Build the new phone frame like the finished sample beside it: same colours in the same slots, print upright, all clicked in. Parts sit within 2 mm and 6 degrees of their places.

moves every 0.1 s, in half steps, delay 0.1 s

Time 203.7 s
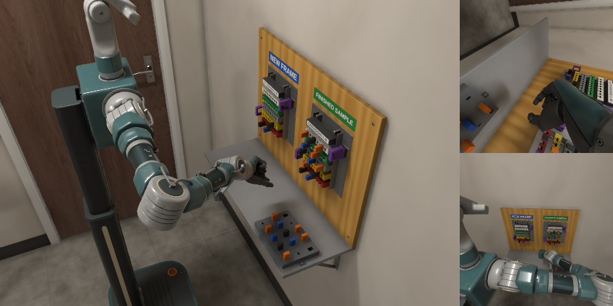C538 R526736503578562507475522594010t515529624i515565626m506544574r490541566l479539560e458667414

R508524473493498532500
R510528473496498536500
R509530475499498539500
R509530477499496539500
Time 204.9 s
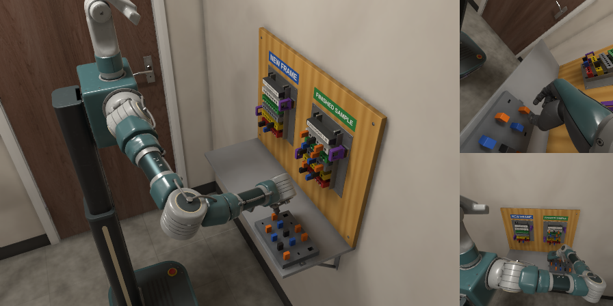C538 R531754490525596511461500592010t515529624i515565626m506544574r490541566l479539560e467684421

R498500500
hold
hold
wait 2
R498506500
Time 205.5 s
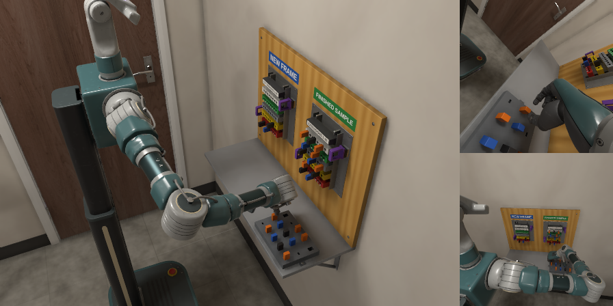C538 R531754490524596511461499592010t515529624i515565626m506544574r490541566l479539560e467684421

R498516500
R498522500
R498522500
R496520501
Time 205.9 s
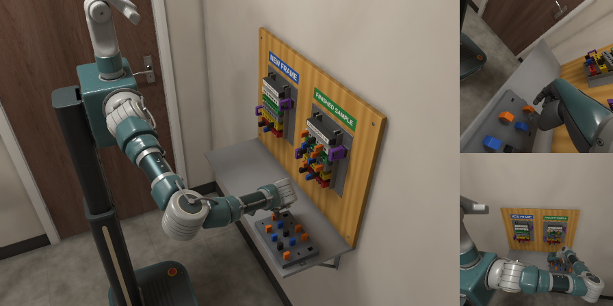C538 R531757490524596511461499592010t515529624i515565626m506544574r490541566l479539560e467686422

R496518501
hold
hold
hold
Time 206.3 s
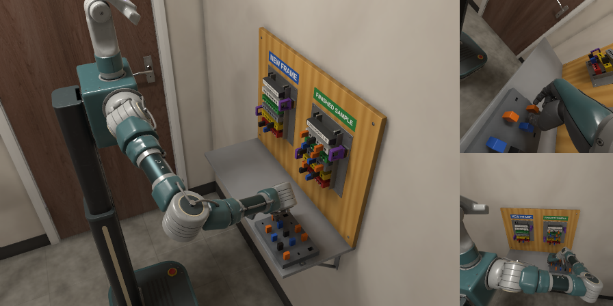C538 R531761490524596511461499592010t515529624i515565626m506544574r490541566l479539560e467688422

Rt499505500i500493500
hold
Rt500505500i501493500
Rt500505500i501493500
Rt500505500
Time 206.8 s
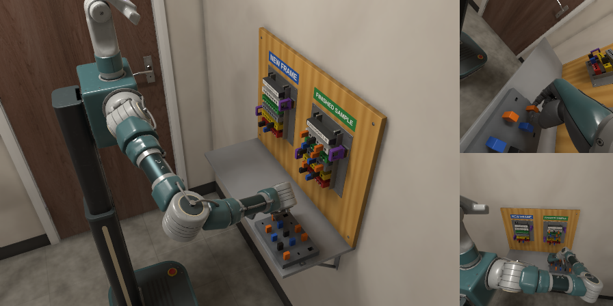C538 R531760490524596511461499592002t515534625i516558626m506544574r490541566l479539560e467688422

Rt501504498i501493497m500500499
Rt501510496i502487495m500500497r500500498l500500498
Rt502517493i503482492r500500497l501500497
Rt502518494m500500497
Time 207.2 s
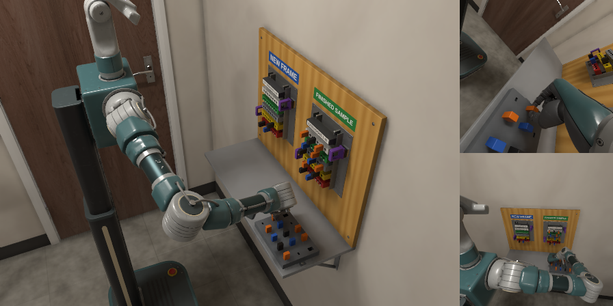C538 R531760490524596511461499592000t515534624i516556626m506544573r490541565l478539559e467688422

Rt502518494i503482493m500500497r500500497l501501497
Rm500500497r500500497
Rm500500497l500500498
Rm500500497r500500497l500500498
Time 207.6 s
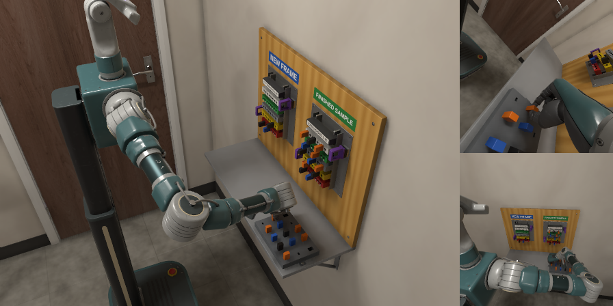C538 R531760490524596511461499592000t515535624i516556626m506544569r490540561l479540555e467688422

R497494503
R497482503m500500497r500501497l500501498
R498472500499502496500
R496470501498502492500m500500497r499501498l500501498
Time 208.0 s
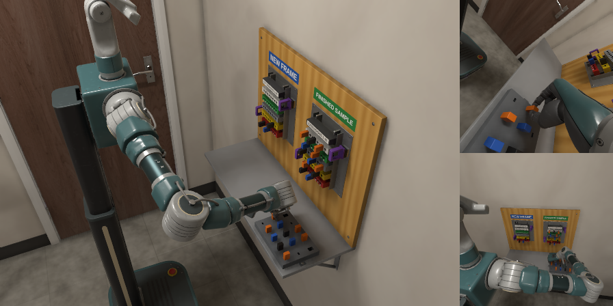C538 R531758490525596511461500592000t515535624i516556626m506544566r491541558l479541553e467687422

R493474504498504484500
R489478507498508474500
R487482507498510467500m500501499r500502499
R486482510497508464500
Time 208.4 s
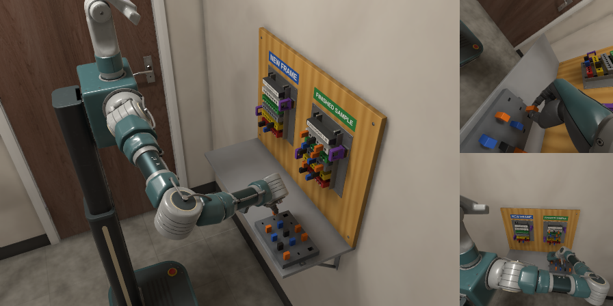C538 R531753490539592508466507594000t515535624i516556626m506544564r490541556l478541551e464680418

R485482514497508464500
R486482518497508464500
R486484520498506466500
R486488520499504471500
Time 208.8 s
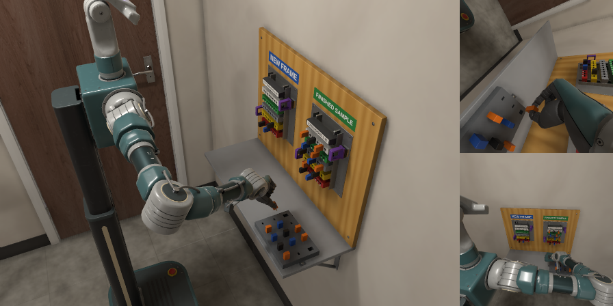C538 R529749492562578503475516595000t515535624i516556626m506545563r490543556l478541551e459671414

R488488517501502477500
R488490517499502480500
R488490517499502478500
R486490520499502478500
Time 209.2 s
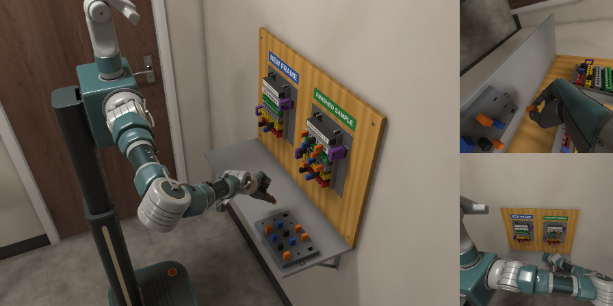C538 R528746496574567501480521596000t515535624i516556626m506545563r490543556l478541551e458669414

R488490519499502478500
R487488524498502476500
R483484533499502469500
R480480544499500463500
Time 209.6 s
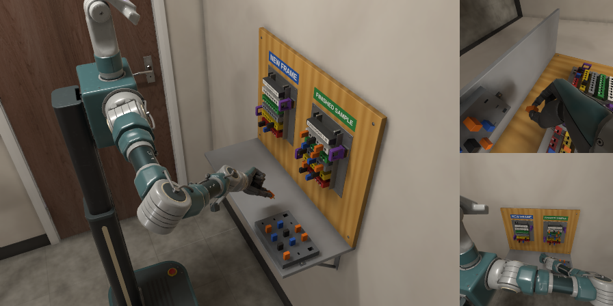C538 R525744500585553500485525596000t515535624i516556626m506545563r490543556l478541551e458670414

R480478552501500461500
R479476557501498461500
R476474561501496461500
R473472568501492461500
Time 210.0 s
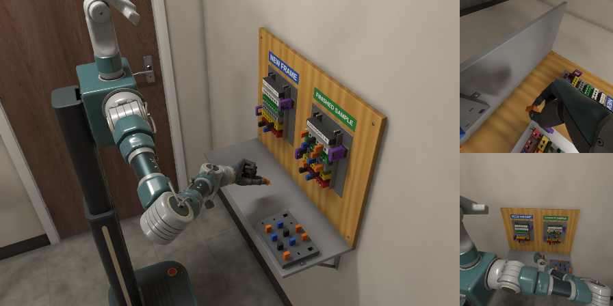C538 R521738513597525501492528596000t515535624i516556626m506545563r490543556l478541551e457686417

R473472576503490462500
R475470584506488464500
R474468590509484467500
R477466594511480471500
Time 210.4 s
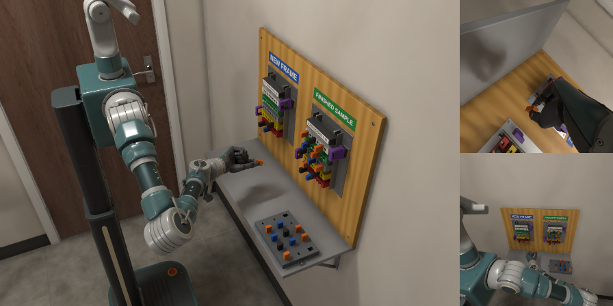C538 R516732528600502508491526596000t515535624i516556626m506545563r490543556l478541551e456701422

R482466597514476474500
R486468596518474479500
R493470590521472485500
R501472582524472490500
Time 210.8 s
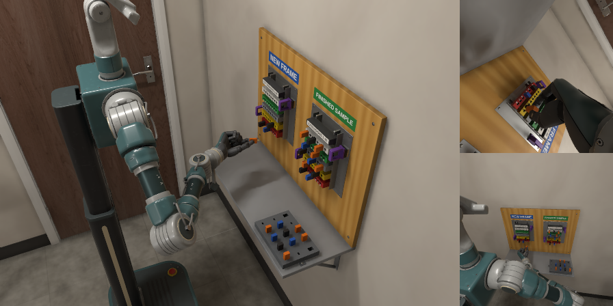C538 R513724548595483524479517596000t515535624i516556626m506545563r490543556l478541551e456716433

R507476570526474496500e493546549
R512482559522478499500e504534544
R518488551515484501500
R522490542508490500500
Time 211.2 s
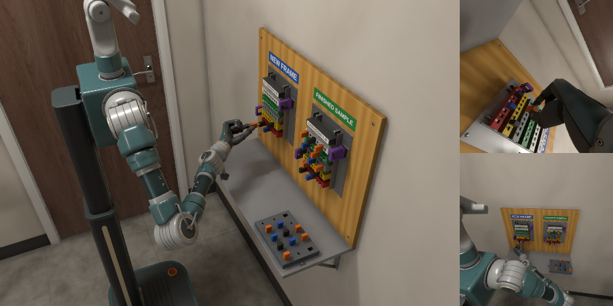C538 R515719563590474536463502593000t515535624i516556626m506545563r490543556l478541551e456726443

R520494532
R515496521
R509498512
R504498507
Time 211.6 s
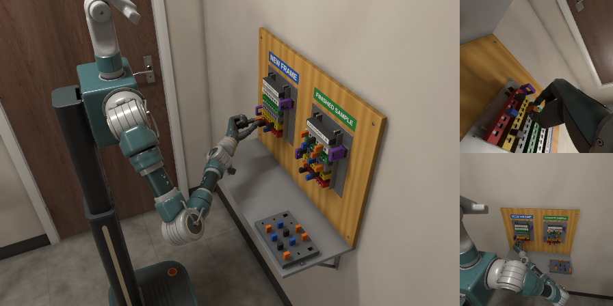C538 R520718569589474538460500592000t515535624i516556626m506545563r490543556l478541551e460729450

hold
hold
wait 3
R501498504499500502500
R506496509499502506500
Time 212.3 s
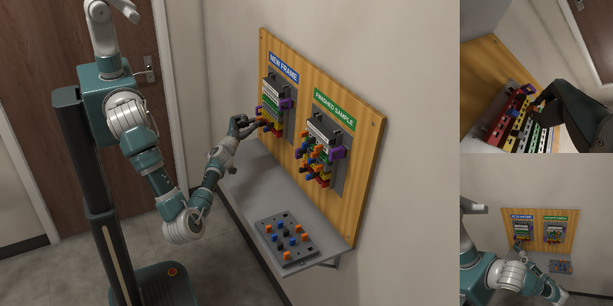C538 R521718569589474538460500592000t515535624i516556626m506545563r490543556l478541551e460729451

R506496509
R506498507
R505500505
R505498505
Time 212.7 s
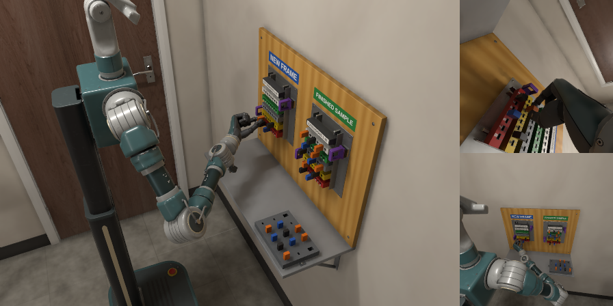C538 R522718570590476538461499592000t515535624i516556626m506545563r490543556l478541551e461730453

hold
hold
hold
R500500502
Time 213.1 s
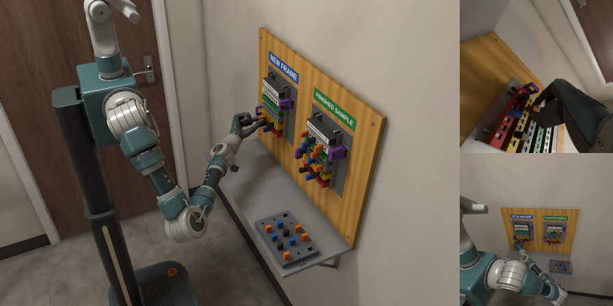C538 R523718571590476538461499592000t515535624i516556626m506545563r490543556l478541551e461730453

R503500505
R508498506
R510498506
R510498506
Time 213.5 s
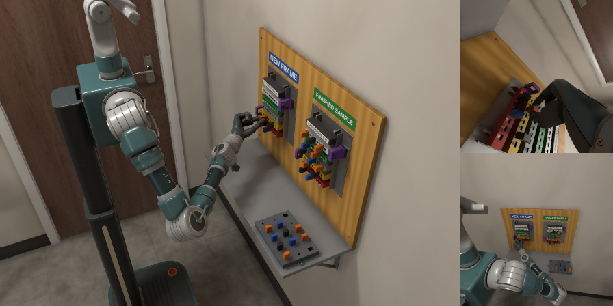C538 R525718571590476538461499592000t515535624i516556626m506545563r490543556l478541551e462730454

R512496507
hold
hold
R505498503
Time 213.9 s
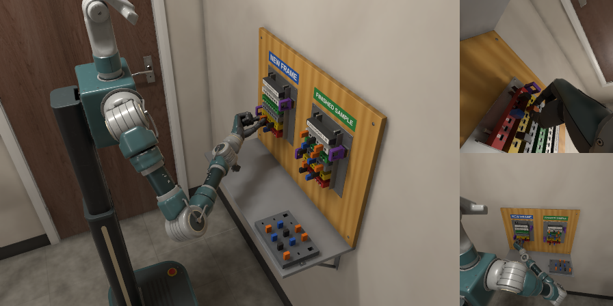C538 R525718572589476538461499592000t514535624i516555626m506545563r490543556l478541551e462731455

R498498500
R496498501
R494500499
R494500499
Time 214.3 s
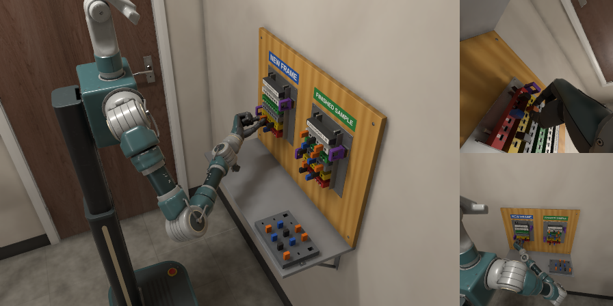C538 R525718571590476538461499592000t515535624i516555626m506545563r490543556l478541551e462730454

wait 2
Rt502509498i502491497
R496498501t500499500i500499500
Ri500501500
R494498501t500499500i500501500
R485498495t500498499i500502499
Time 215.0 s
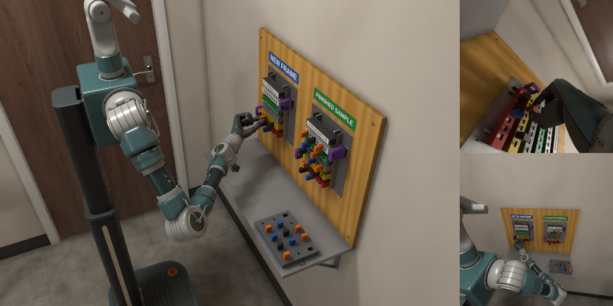C538 R524718571590476538461499592003t515533625i516558626m506545563r490543556l478541551e461730454

R473498490500500502500t500498500i499502500
R472496488498504509500t500494500i498509499m500498503r500498504l500499502
R479494491495510514500t500496500i498507499m500499503r500499503l500498505
R487496489491514521500t500498500i499504499m500499507r500498507
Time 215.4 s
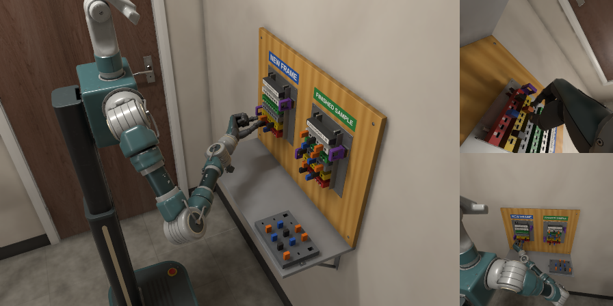C538 R520718569591480536463498593009t514529624i515562626m506544565r490542558l478541552e461729451

R488500484488516528500m500501505
R489502478485516532500i500499500m500500503r500500504l501500502
R490504476485516532500m500500502r500500502
R495506472488516534500m500500502r500500502l500500502
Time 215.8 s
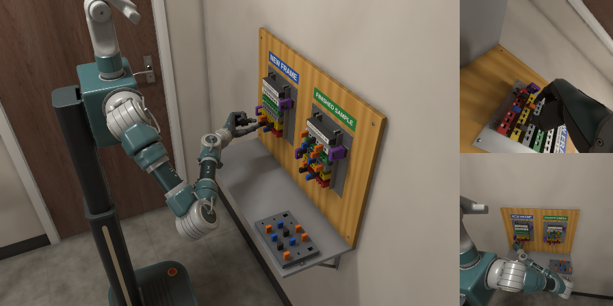C538 R519719564597502526474500597011t515529624i515565625m506544570r490541564l479539557e471720448

R498508467488516534500m500500502l500500502
R501510463488516534500m500500502r500500502
R507512459488516534500m500500502
R512514454488514536500m500500502
